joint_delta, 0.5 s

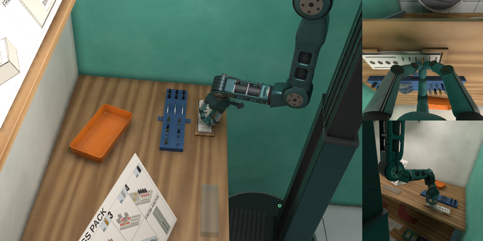R joints 11 -12 94 -35 -80 -68, 330 -98 37, 26 3 -97, 36 92 13, 1, tips 0 -9 153, 9 5 153, -6 3 152. Torso joints 845. Base. Camera 266 1198 1292, 9 -71 -70, -98 -19 6

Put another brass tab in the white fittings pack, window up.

R500498509501494495509t500496500i503502500m495502500 B500500500
